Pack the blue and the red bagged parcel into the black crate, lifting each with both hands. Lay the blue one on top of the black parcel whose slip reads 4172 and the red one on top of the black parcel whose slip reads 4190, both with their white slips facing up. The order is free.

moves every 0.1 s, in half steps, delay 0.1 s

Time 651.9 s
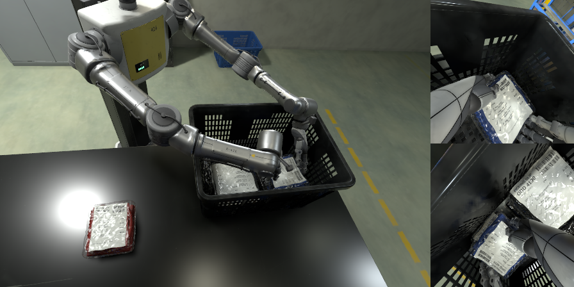C553 R593679356586543526458590488039t530604601i529654605m505665610r481657605e475628357 L596685369436551443427437526039t530396601i529346605m505335610r481343605e552647475

hold
Li499503504r502506506
Rm499496505
hold
Ri502494505m499495505r498494507
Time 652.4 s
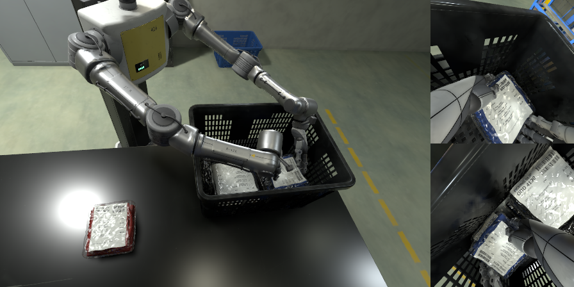C553 R593679356586543526459590488040t530604601i529656604m504666610r481657605e475628357 L596685369436551443427437526040t530396601i529345604m505334610r481344606e551647475

hold
Rr499494507
Li500504504
Rm499496504
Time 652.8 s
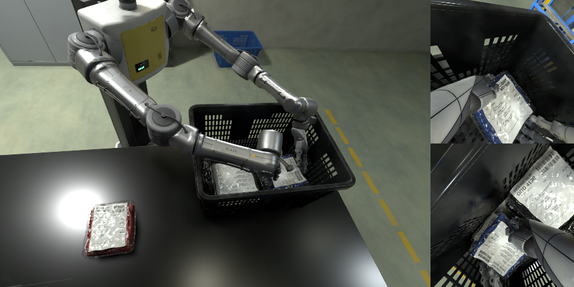C553 R593679356586543526459590488039t530604601i529654604m504665611r481656605e475628357 L596685369436551443427437526040t530396601i529345605m505334610r481344606e552647475

hold
Ri502496505
Lm499503502
Lr502505505
hold
Rm499497504r499494506
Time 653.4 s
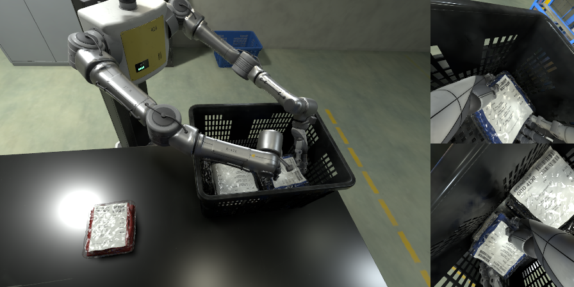C553 R593679356586543526458590488039t530604601i529655604m505665610r481657605e475628357 L596685369436551443427437526040t530396601i529345605m504335610r481344605e552647475

hold
Ri501495506 Lm500502503
hold
Li500503504m500502503
Rm499496504
Lr502504506
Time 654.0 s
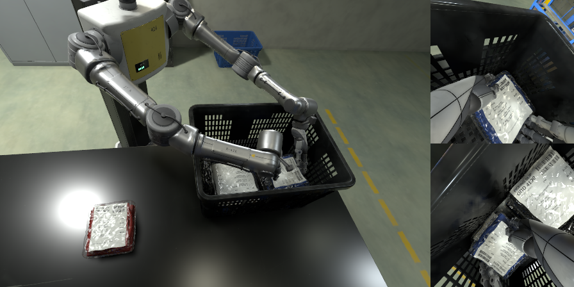C553 R593679356586543526458590488040t530604601i529655604m505666610r481656605e475628357 L596685369436551443427437526040t530396601i529345604m505334610r481344605e551647475

Rm499496504 Li499504504
Rm499496504r498495505
Lr502505505
hold
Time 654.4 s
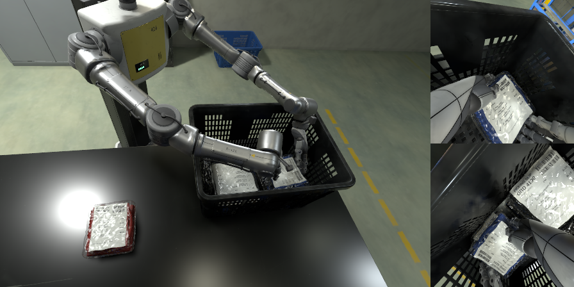C553 R593679356586543526458590488040t530604601i529655605m505666610r481657605e475628357 L596685369436551443427437526040t530396601i529345604m505334610r481343605e551647475

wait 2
Lr502503503
hold
Rr499494506 Lr501503502
Lr501503502
Ri501494505 Lr501503501
Rr498494507 Lr501501499
